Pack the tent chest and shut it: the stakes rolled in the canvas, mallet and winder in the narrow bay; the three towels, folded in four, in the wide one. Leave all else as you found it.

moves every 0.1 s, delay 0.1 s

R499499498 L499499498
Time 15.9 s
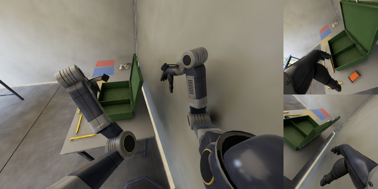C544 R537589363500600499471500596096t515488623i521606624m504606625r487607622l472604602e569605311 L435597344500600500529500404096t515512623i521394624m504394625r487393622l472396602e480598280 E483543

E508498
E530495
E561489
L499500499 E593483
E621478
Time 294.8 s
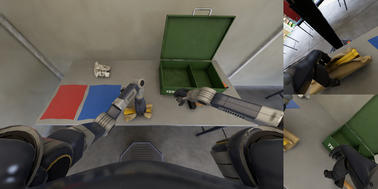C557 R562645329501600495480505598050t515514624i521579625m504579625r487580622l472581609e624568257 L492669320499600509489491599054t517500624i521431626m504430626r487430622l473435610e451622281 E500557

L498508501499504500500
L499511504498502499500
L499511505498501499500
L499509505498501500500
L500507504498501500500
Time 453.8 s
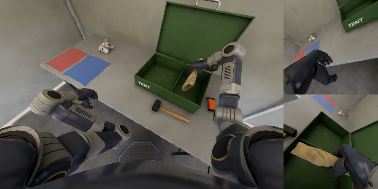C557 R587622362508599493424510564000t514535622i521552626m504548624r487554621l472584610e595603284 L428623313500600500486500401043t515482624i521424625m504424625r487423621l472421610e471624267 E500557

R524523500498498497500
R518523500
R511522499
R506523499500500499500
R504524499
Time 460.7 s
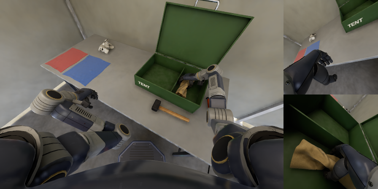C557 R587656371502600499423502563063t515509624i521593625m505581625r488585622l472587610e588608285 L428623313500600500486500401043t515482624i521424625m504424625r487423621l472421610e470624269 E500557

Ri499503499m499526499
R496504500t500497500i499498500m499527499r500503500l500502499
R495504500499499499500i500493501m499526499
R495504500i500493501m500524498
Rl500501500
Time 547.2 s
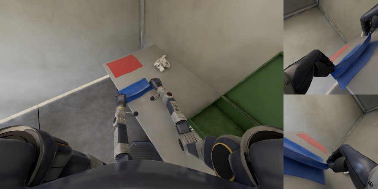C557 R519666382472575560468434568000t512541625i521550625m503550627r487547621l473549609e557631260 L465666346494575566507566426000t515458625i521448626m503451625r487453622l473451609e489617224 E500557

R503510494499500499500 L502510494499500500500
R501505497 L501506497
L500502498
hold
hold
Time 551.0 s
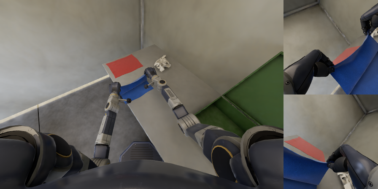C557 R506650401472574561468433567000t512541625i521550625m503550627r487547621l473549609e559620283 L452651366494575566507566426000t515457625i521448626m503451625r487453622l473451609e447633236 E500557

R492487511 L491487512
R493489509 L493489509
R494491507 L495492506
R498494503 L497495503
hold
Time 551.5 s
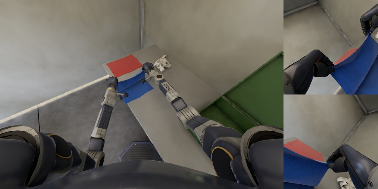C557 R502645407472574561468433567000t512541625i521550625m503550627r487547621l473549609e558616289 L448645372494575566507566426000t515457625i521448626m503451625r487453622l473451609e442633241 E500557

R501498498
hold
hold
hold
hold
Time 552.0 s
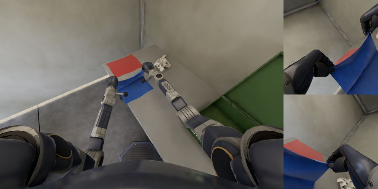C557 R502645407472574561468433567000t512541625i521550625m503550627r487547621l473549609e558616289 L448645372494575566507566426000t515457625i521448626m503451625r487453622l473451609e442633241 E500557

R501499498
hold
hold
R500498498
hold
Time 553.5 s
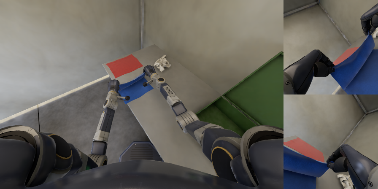C557 R505650402472574561468433567000t512541625i521550625m503550627r487547621l473549609e557621283 L451651367494575566507566426000t515457625i521448626m503451625r487453622l473451609e447633236 E500557

R509514486 L508514486
R508513486 L508514486e518497489
R507512487 L508513487e516497490
R508512487 L508513487e507497491
R508513487 L508514487e497499491
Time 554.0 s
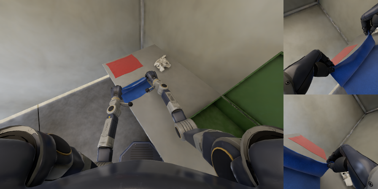C557 R510659395472574561468433567000t512541625i521550625m503550627r487547621l473549609e555626273 L456659359494575566507566426000t515457625i521448626m503451625r487453622l473451609e457631228 E500557

R508514487 L509514486e491500492
R508515486 L508515486e491499492
R508514487 L507514487e493499493
R507513488 L506512488e495499495
R506510490 L506510490e497499496
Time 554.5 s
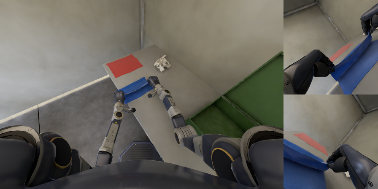C557 R514666389472574561468433567000t512541625i521550625m503550627r487547621l473549609e554628267 L460667353494575566507567426000t515457625i521448626m503451625r487453622l473451609e454630224 E500557

R504507492 L504508492e498499497
R503504496 L502504495e499500499
L501501498
hold
hold
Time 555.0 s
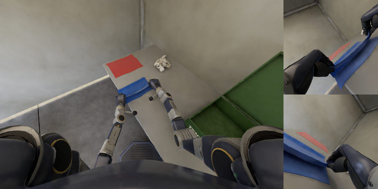C557 R516670386472574561468433567000t512541625i521550625m503550627r487547621l473549609e553629265 L462670350494575566507566426000t515457625i521448626m503451625r487453622l473451609e453630223 E500557

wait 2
R501501497 L501502497
R502503495 L502504496
R503505494 L503505494
R503505494 L503506494
R503506494 L504506494
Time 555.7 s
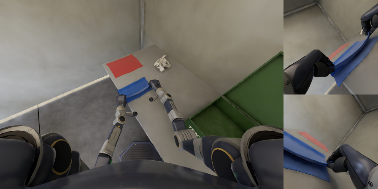C557 R517672384472574561468433567000t512541625i521550625m503550627r487547621l473549609e553630263 L463672349494575566507566426000t515457625i521448626m503451625r487453622l473451609e452630222 E500557

R504506494 L504506494
R504506493 L503506493
R504505493 L503505493
R503503495 L503504495
R502503496 L502503496
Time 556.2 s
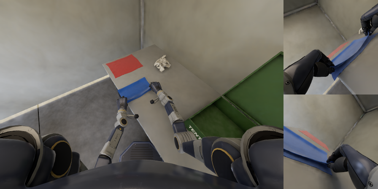C557 R519675381472574561468433567000t512541625i521550625m503550627r487547621l473549609e553630261 L465675346494575566507566426000t515457625i521448626m503451625r487453622l473451609e451630221 E500557

R501502497
L500501498
L500500499
hold
hold
hold
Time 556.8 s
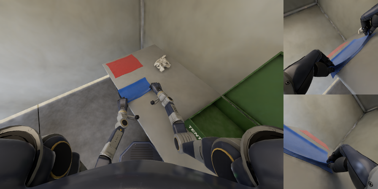C557 R520676380472574561468433567000t512541625i521550625m503550627r487547621l473549609e553631261 L465676345494575566507566426000t515457625i521448626m503451625r487453622l473451609e451630221 E500557

hold
R500500500
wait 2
R500499499
hold
Rt504519492i499490496m501492495r500501501l500501500 Lt502482493i499513495m501505498r500499500
R500499500t504510496i500496498m501497497r500504501l499504500 L500499500t501491496i499507497m501500499r500496500l499496500
R500498501t503499499i500505500m501505498r500508500l499509501 L499498501t501502499i500495500m501493500r500492500l499494500
R500497502t503496500i500507500m501507499r501506499l501507500 L498498502t500506500i499494500m501491500r500492500l500491500
Rt503494500i499509500m500507498r500508500l500508500 L498498503t501507500i500495499m500491500r500492500l499493500
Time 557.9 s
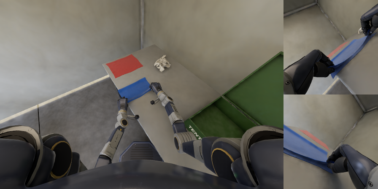C557 R520676381472574561468433567000t513540624i521552625m504554626r487552621l472555610e553630262 L465676346494575566507566426000t515458624i521445626m504448625r487448622l472446609e451630221 E500557

R499498501t502493501i500508500m500506500r500507500l500505499 L499497502t500508500i500495499m500493500r500493500l500494500
R499497501t500494500i500506500m500505500r500508500l500507500 L500497501t500507500i500495499m500494500r500493500l500493500
R499497501l500505500 L500498501i500496500m500497500
R500497501t499495500i500504500m500505500r500506500l500506500 L499498501t500505500i500495500m500496500r500495500l501493500
R499497501 L500498501m500497500
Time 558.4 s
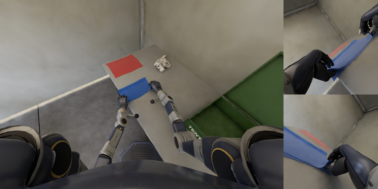C557 R519675382472574561468433567015t515532624i521562625m504562625r488562621l472564609e553630262 L465675347494575566507566426015t515468624i521438625m504438625r487437622l472436609e451630222 E500557

Rt500495500i500505500m500505500r500505500l500506500 L500497501t500505500i500495500m500495500r500495500l500495500
R500498500t500496500 L500497500
R501497499t500496500i500504500m500504500r500504500l500504500 L501498498t500504500i500496500m500496500r500496500l500496500
R501497497t500497500 L502498496t500503500
R503499493t500497500i500503500m500503500r500503500l500503500 L503498493t500503500i500497500m500497500r500497500l500497500
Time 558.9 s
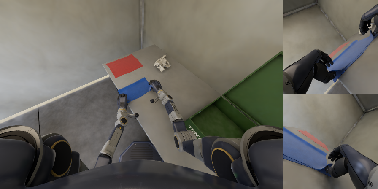C557 R519674383472574561468433567026t515526624i521568625m504568625r488568621l472570609e553630263 L465674347494575566507566426026t515474624i521433625m504433625r487432622l472430609e451630222 E500557

R506498489 L505499489
R508498487t500498500i500502500m500502500r500502500l500502500 L507498487t500502500i500498500m500498500r500498500l500498500e505496490
R508498487t500498500 L507497486e506496489
R507494489i500501500m500501500r500502500l500501500 L506494488t500502500i500498500m500498500r500498500l500498500e505496489
R506489490i500501500m500501500l500501500 L506490490r500499500l500499500e506496489
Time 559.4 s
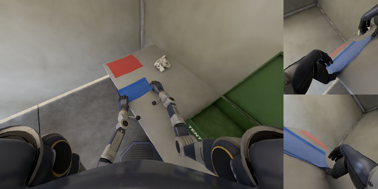C557 R523673378472574561468433567033t515523624i521571625m504571625r488571621l472573609e554631257 L468673342494575566507567426033t515477624i521429625m504429625r487429622l473426609e453628217 E500557

R506486491 L505486492m500499500e508495489
R505485493 L504485492e509494490
R502488495 L503489494e507496493
R501494497 L501495498e503499498
hold
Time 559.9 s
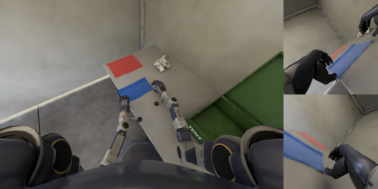C557 R525667374472574561468433567035t515522624i521572625m504572625r488573621l472574609e554632251 L471667338494575566507566426035t514478624i521428625m504428625r487428622l472426609e457626212 E500557

hold
hold
B500501499
B499505496
B499512491
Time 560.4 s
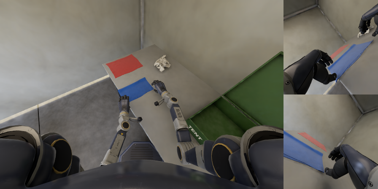C557 R525667373472574561468433567035t515522624i521572625m504572625r488573621l472574609e554632250 L470667338494575566507566426035t514478624i521428625m504428625r487428622l472426609e457626212 E500557

B498519485
B498526479
B498532475
B497538470
B497544466
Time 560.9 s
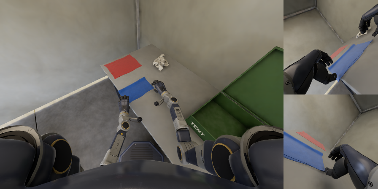C557 R525666374472574561468433567035t515522624i521572625m504572625r488573621l472574609e552632250 L470666338494575566507566426035t514478624i521428625m504428625r487428622l472426609e454626212 E500557

B497549462
B497553458
B496557455
L499499499 B496561452
B496565449
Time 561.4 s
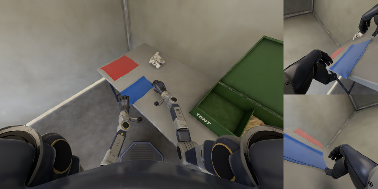C557 R525667374472574561468433567035t515522624i521572625m504572625r488573621l472574609e554632251 L470667338494575566507566426035t514478624i521428625m504428625r487428622l472426609e457626212 E500557

B497568447
B497569445
B496571444
B496572443
B497572443
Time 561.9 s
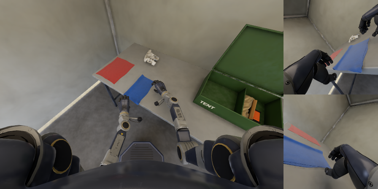C557 R525667374472574561468433567035t515522624i521572625m504572625r488573621l472574609e555632251 L471666338494575566507566426035t514478624i521428625m504428625r487428622l472426609e457626212 E500557

B497572443
B496571444
B496570445
B496568447
B497565449
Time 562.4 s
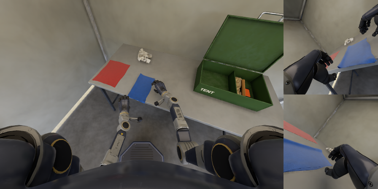C557 R525666374472574561468433567035t515522624i521572625m504572625r488573621l472574609e555632251 L471666338494575566507566426035t514478624i521428625m504428625r487428622l472426609e458626212 E500557

B497561451
B497558454
B496554458
B497549462
B497543466
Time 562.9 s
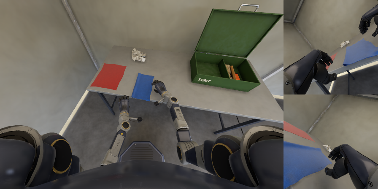C557 R526667374472574561468433567035t515522624i521572625m504572625r488573621l472574609e553632250 L471666338494575566507566426035t514478624i521428625m504428625r487428622l472426609e455626212 E500557

B497538470
B497532474
B498526479
B498520485
B499513490
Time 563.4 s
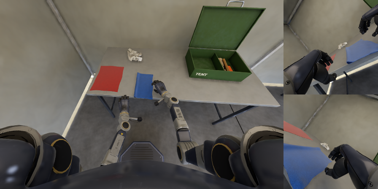C557 R526666374472574561468433567035t515522624i521572625m504572625r488573621l472574609e554632251 L471666338494575566507566426035t514478624i521428625m504428625r487428622l472426609e457626212 E500557

B499506495
hold
hold
hold
hold
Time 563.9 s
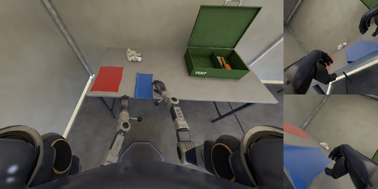C557 R525667374472574561468433567035t515522624i521572625m504572625r488573621l472574609e554632251 L470666338494575566507566426035t514478624i521428625m504428625r487428622l472426609e457626212 E500557

L499500499
hold
hold
hold
R500499499 L500499499
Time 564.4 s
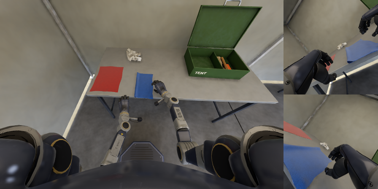C557 R525667374472574561468433567035t515522624i521572625m504572625r488573621l472574609e555632251 L471666338494575566507566426035t514478624i521428625m504428625r487428622l472426609e457625211 E500557

R500498499e500506499 Le505504498
Re501512498 Le509508496
Re501515498 Le511510496
Re500514499 Le512510496
R500500499e500512499 Le510509497
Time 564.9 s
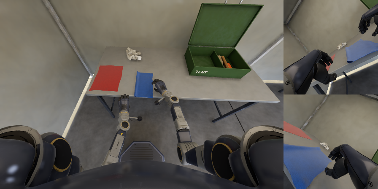C557 R525662373472574561468433567035t515522624i521572625m504572625r488573621l472574609e555632250 L471662338494575566507566426035t514478624i521428625m504428625r487428622l472426609e460624210 E500557

Re500508500 L500500499
hold
hold
hold
hold
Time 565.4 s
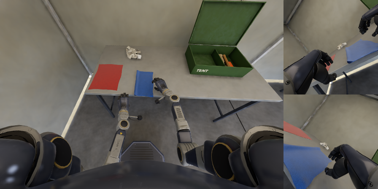C557 R525659373472574561468433567035t515522624i521572625m504572625r488573621l472574609e555632250 L471659338494575566507566426035t514478624i521428625m504428625r487428622l472426609e463623209 E500557

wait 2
L499500499
hold
L498501499499500500500
L498502499e501501501
L498503499498499500500e498502501
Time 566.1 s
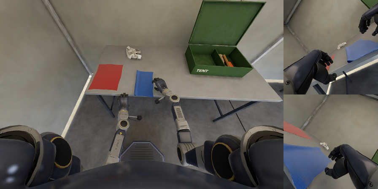C557 R525659373472574561468433567035t515522624i521572625m504572625r488573621l472574609e555632250 L470659338494575566507566425035t514478624i521428625m504428625r487428622l472426609e463623209 E500557

L498504499e498501501
L498504499498500501500e499501501
L497506498497500501500e498501501
L497506498497500500500e498501501
L498506498496500500500e498501502
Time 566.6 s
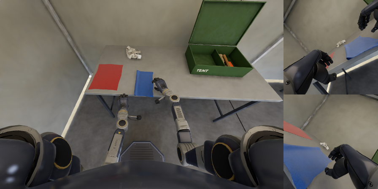C557 R525659373472574561468433567035t515522624i521572625m504572625r488573621l472574609e555632250 L469662338493578562507562422035t514478624i521428625m504428625r487428622l472426609e462624210 E500557

L498507498496500500500e498501502
L499508497496500500500e498501502
L499509497496501500500e497502502
L500508498495501500500e497502502
L501508498495502500500
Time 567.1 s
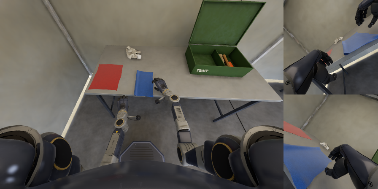C557 R525659373472574561468433567035t515522624i521572625m504572625r488573621l472574609e555632250 L468667337494583555506555417035t514478624i521428625m504428625r487428622l472426609e461625211 E500557

L502509497495503500500
L503509497495503500500e496502502
L504508497495503500500e498502503
L505508497496504499500e497502503
L506507497496505499500e496502503
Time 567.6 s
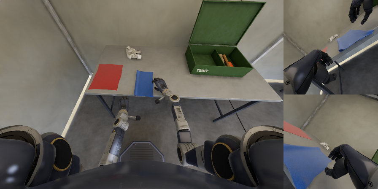C557 R525659373472574561468433567035t515522624i521572625m504572625r488573621l472574609e555632250 L470672335497588548502548412035t514478624i521428625m504428625r487428622l472426609e459625212 E500557

L507506498496505499500e496502503
L509505498497506498500e495502504
L510504498497507498500e495502503
L510503498498507498500e496502504
L510501499499507498500e496503504
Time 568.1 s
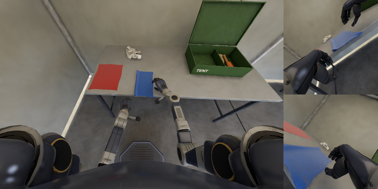C557 R525659373472574561468433567035t515522624i521572625m504572625r488573621l472574609e555632250 L476675334505591542492542410035t514478624i521428625m504428625r487428622l472426609e457627214 E500557

L511500500499507498500e496503504
L511500500500507498500e496502504
L510501499500508498500e496502504
L509501499501508498500e496502504
L509500500501507498500e496502504
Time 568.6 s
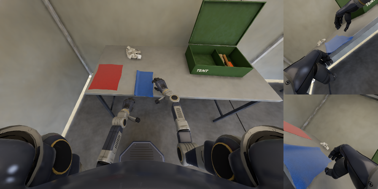C557 R525659373472574561468433567035t515522624i521572625m504572625r488573621l472574609e555632250 L482676334514590540481543412035t514478624i521428625m504428625r487428622l472426609e455628216 E500557

L508499500502507498500e496502504
L508498500503507498500e497502504
L507497501503507498500e497502504
L507495502504506498500e497501505
L506494503505505499500e497501504
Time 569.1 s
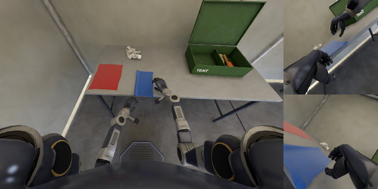C557 R525659373472574561468433567035t515522624i521572625m504572625r488573621l472574609e555632250 L486675335522588542473547416035t514478624i521428625m504428625r487428622l472426609e454628217 E500557

L505494504505504499500e497502504
L504493504505504498500e498502504
L503492504506504498500e498501504
L502491505506503499500e498501504
L501492505506502499500
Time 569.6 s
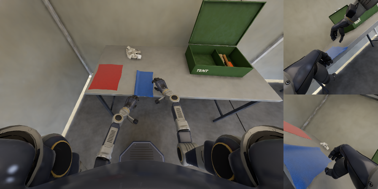C557 R525659373472574561468433567035t515522624i521572625m504572625r488573621l472574609e555632250 L489671339528582550467557424035t514478624i521428625m504428625r487428622l472426609e452629220 E500557

L500492505506501498500
L499492504506501499500
L499492504505500499500
L499493504505500499500
L499493504505500499500
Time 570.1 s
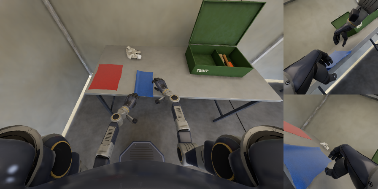C557 R525659373472574561468433567035t515522624i521572625m504572625r488573621l472574609e555632250 L489667341530577557468564430035t514478624i521428625m504428625r487428622l472426609e452630220 E500557

L498494504504500500500
L498495503503499500500e496501503
L498496502503499500500
L499497501
L498497501501500500500
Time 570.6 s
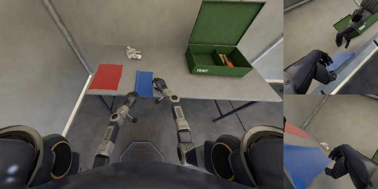C557 R525659373472574561468433567035t515522624i521572625m504572625r488573621l472574609e555632249 L488664344530573562468569434035t514478624i521428625m504428625r487428622l472426609e451630221 E500557

L499497500501500499500
hold
L500500499
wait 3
R500498499 L500499499
Re501507500 Le497507499
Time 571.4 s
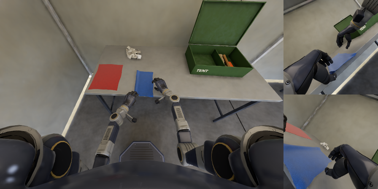C557 R525659373472574561468433567035t515522624i521572625m504572625r488573621l472574609e555632249 L487664344530572562469569435035t514478624i521428625m504428625r487428622l472426609e451630222 E500557

Re501513500 L500499499e496512499
R499499499e500516500 Le497516498
Re500517501 Le497516498
Re500518501 Le498518499
Re500519502 Le499519499
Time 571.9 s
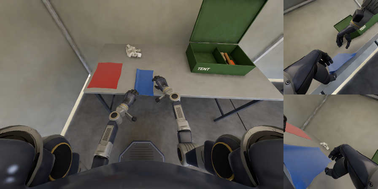C557 R525652373472574561468433567035t515522624i521572625m504572625r488573621l472574609e555632249 L487657344530572562469569435035t514478624i521428625m504428625r487428622l472426609e450630221 E500557

Re500518502 Le500518499
R500499500e501517502 Le501517500
Re501514502 Le501514500
R500500499e500511502 L500500499e501511500
Re500507501 L500500499e501507501
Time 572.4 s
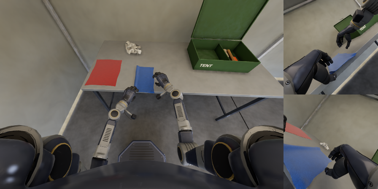C557 R525642374472574561468433567035t515522624i521572625m504572625r488573621l472574609e555633250 L487647344530572562469569435035t514478624i521428625m504428625r487428622l472426609e450630220 E500557

hold
hold
hold
hold
R499500498t500499500i500501500m500501500l500501500 Lt501501500m500499500r500499500l500499500
R496499490500501500500
